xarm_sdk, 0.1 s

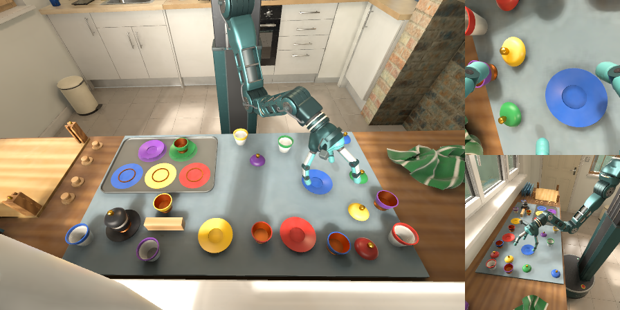R 567 279 106, 36 31 -88, -66 -58 -47, 131, tips 0 -74 152, 64 37 152, -64 37 153. Base. Camera 947 -1 628, -66 -3 -75, -1 100 -4
arm.set_servo_cartesian([567.1, 279.2, 105.7, -151.9, -0.1, -48.7])
arm.set_gripper_position(754)
arm.move_thumb(0.0, -74.2, 152.3)
arm.move_index(63.9, 36.9, 152.4)
arm.move_middle(-63.9, 36.9, 152.6)
base.move(0.0, 0.0, 0.0)

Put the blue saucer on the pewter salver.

arm.set_servo_cartesian([567.0, 279.2, 101.5, -151.9, -0.2, -48.7])
arm.set_gripper_position(760)
arm.move_thumb(0.0, -74.7, 152.2)
arm.move_index(64.4, 36.7, 152.3)
arm.move_middle(-64.4, 36.7, 152.5)
